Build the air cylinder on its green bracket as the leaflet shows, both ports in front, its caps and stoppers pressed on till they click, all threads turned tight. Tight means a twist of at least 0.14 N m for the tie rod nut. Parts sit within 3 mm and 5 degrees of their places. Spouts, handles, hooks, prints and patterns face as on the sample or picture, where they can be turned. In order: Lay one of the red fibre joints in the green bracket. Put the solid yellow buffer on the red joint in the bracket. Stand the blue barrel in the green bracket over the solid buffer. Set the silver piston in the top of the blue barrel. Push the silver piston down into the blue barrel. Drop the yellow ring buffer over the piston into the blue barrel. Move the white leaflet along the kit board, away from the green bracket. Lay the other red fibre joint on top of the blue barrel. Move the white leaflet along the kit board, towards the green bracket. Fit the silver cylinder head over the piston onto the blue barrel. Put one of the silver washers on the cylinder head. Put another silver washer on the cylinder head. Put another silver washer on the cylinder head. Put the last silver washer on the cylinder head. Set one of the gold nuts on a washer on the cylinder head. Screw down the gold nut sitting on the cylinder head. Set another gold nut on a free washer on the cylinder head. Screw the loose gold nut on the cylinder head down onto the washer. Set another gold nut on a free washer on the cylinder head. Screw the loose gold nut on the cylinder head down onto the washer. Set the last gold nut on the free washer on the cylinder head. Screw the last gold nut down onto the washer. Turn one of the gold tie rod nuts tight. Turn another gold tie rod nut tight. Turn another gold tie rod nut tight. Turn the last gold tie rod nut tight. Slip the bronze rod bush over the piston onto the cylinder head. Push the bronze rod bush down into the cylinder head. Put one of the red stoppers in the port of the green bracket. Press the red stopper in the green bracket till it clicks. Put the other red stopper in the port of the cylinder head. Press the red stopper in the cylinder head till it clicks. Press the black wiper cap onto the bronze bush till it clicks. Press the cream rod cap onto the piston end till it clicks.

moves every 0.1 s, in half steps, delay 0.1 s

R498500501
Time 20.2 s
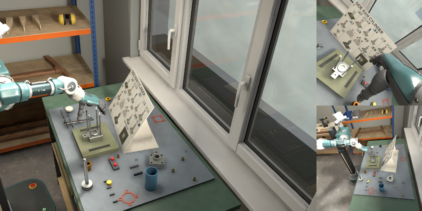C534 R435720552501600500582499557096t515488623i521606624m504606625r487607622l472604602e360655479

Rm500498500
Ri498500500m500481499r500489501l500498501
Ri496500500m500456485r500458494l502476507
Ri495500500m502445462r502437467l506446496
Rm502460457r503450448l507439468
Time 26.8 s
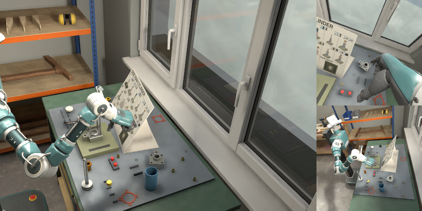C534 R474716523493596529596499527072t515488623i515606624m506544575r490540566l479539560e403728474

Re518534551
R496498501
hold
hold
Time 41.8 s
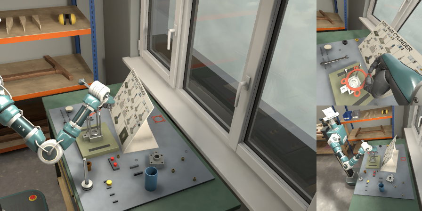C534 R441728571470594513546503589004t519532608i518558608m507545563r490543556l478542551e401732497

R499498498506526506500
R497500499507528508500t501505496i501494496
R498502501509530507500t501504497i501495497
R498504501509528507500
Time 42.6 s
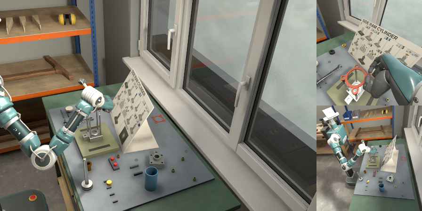C534 R442728571468589532573501569004t520532607i519558609m507545563r490543556l478542551e394738495

hold
hold
hold
R498500501506496500500
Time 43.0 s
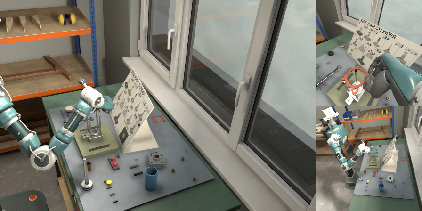C534 R442728571468589533574502567004t520532607i519558609m507545563r490543556l478542551e394738494

R497502499511494502500
R497506499517490505500t498504498
R497506499519488506500
R497508499518490504500e484518508
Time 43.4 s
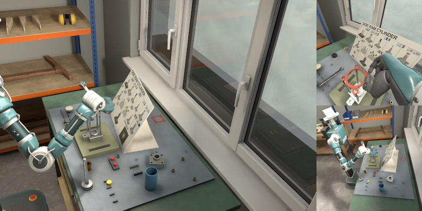C534 R442729571463584540569496572004t519532607i519558609m507545563r490543556l478542551e391740494

R497506499513492502500e486514509
hold
hold
hold
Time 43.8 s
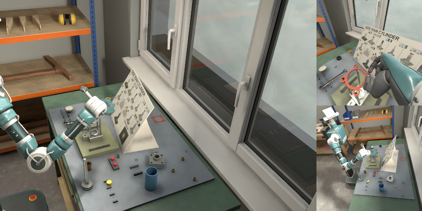C534 R442730571461581544567492574004t518532607i519558609m507545563r490543556l478542551e389742496

R496498501496504501500
R496498501494506500500
R496498501489508500500
R497498503489510500500
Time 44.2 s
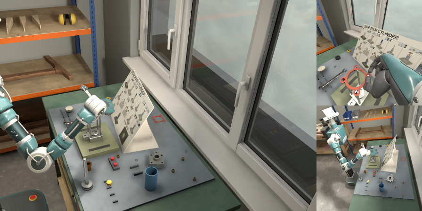C534 R442730571462583542570495572004t518532607i519558609m507545563r490543556l478542551e390741495

R497498503489508500500
R496498501492506501500
hold
hold
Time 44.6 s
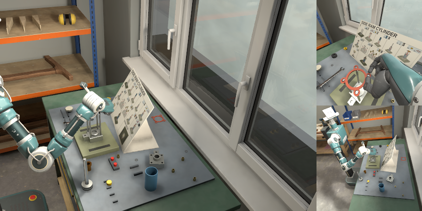C534 R442730571464585539573500568004t518532607i519558609m507545563r490543556l478542551e391740495

R496498501
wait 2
R498500501503500503500
R498500501506502506500
R498502501505502507500
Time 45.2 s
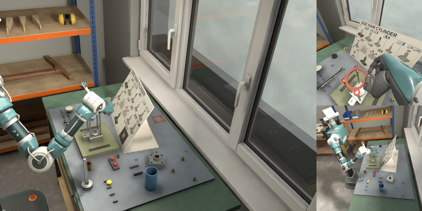C534 R442730571462583541573500568004t518532607i519558609m507545563r490543556l478542551e391741495

R498504501
R498506501501500502500
R496510501
R496510501
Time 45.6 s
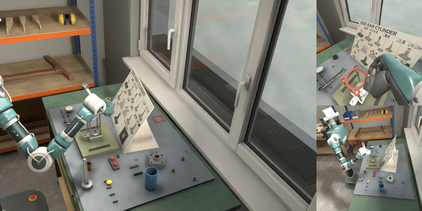C534 R442731571461582542573501568004t518532607i519558609m507545563r490543556l478542551e390741495

R496510501
hold
hold
R498498501
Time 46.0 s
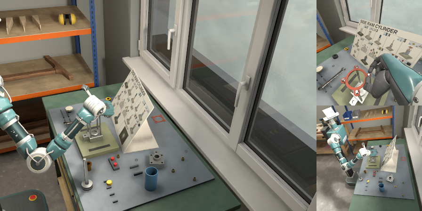C534 R442733571461582542573501568004t518532607i519558609m507545563r490543556l478542551e389742495

hold
R498500501
R498514501
R496528501
R496536501
R496538501
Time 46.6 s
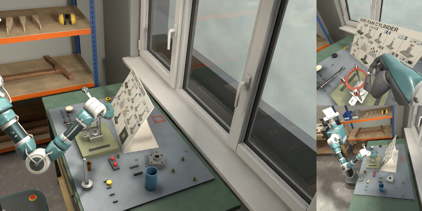C534 R442738571461582542573501568004t518532607i519558609m507545563r490543556l478542551e387743494

R496540501
R496540501
R498538501
R498538501
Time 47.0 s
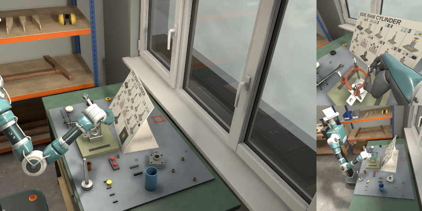C534 R442746571460582542573501568004t518532607i519558609m507545563r490543556l478542551e383746494

R496538501
R496538501
R496540501
R496540501
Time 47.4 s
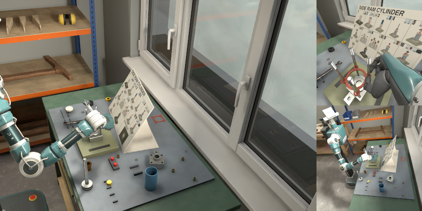C534 R442755571461582542573501568004t518532607i519558609m507545563r490543556l478542551e380748494

R496538501
R498538501
R496536501t500504497i500494497
R496532501
